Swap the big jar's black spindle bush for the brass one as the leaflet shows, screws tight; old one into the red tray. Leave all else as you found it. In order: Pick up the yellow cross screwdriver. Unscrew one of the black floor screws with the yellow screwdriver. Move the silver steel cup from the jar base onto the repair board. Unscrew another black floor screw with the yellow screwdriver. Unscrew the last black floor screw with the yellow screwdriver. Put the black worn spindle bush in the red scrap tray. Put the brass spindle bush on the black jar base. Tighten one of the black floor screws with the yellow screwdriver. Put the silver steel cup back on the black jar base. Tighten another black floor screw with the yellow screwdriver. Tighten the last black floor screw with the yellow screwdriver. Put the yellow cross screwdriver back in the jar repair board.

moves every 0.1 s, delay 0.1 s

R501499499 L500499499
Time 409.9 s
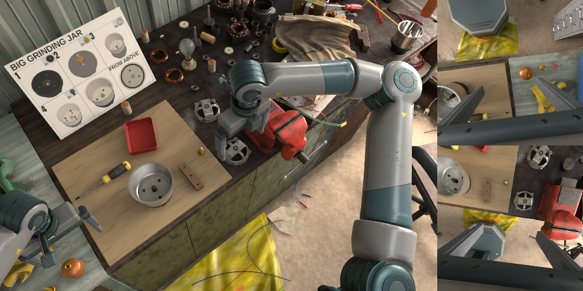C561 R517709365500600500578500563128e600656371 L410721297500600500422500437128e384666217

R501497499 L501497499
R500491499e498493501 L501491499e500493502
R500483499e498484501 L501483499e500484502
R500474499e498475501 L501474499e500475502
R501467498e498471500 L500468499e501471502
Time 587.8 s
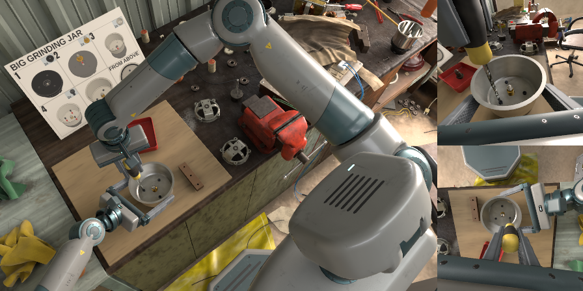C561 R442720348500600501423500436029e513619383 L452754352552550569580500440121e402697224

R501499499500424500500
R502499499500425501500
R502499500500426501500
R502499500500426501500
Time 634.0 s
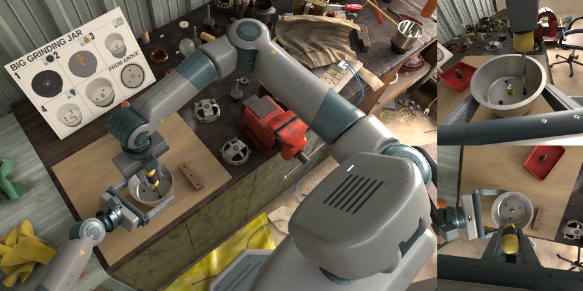C561 R456720343500600500550500587032e519651399 L452754352552550569580500440121e402697224

R501503500500426500500
R501505500500442500500
R501506500501466500500
R502505500
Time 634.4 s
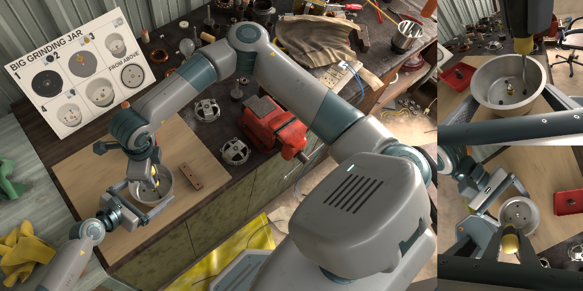C561 R455722343501600500494500600032e519653399 L452754352552550569580500440121e402697224

R502503500500495501500
hold
hold
hold
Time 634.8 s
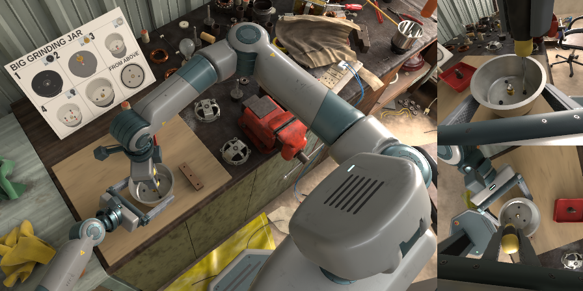C561 R456722343500600500489500599032e519653399 L452754352552550569580500440121e402697224

R501502499500501500500
R501502499500502500500
R501502500500518500500
R501502500500540501500e501499501
R502502500500560501500
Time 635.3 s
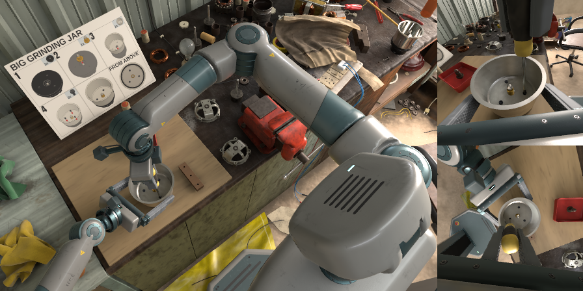C561 R455722343501600500499500600032e519653399 L452754352552550569580500440121e402697224

R501502500500570501500
R501502500499574501500
R501502500499575501500
R501502500500576501500
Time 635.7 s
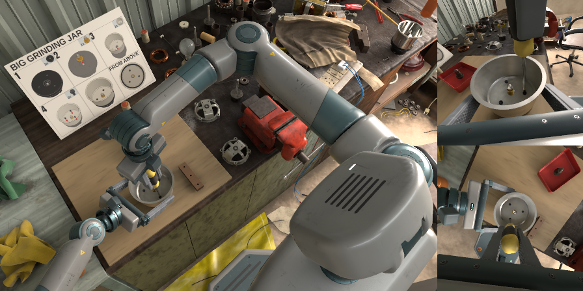C561 R455722343500600500568500573032e519652399 L452754351552550569580500440121e402697225

R501502500500576500500e499498499
R501502500500576500500
R501502500500576501500
R501502500500576501500
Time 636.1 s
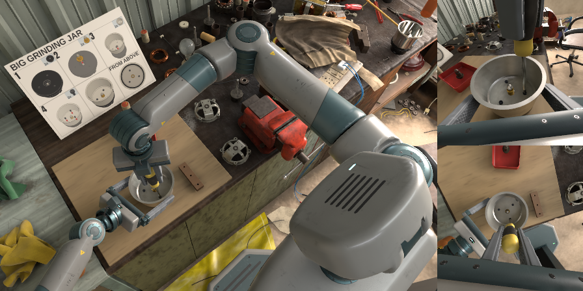C561 R455722343500600500600500496032e519651399 L452754351552550569580500440121e402697225

R501502500500575501500
R501502501500575501500
R501502500500575501500
R501502500500576501500e500499500
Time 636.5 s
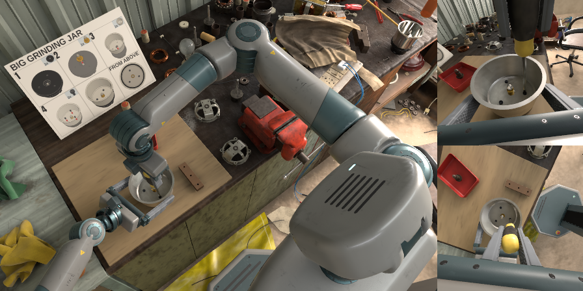C561 R455722342500600500563500422032e519651399 L452754351552550569580500440121e402697224

R501502500500576500500
R501502501500576500500
R501502501500576500500e499497499
R502502500500575501500
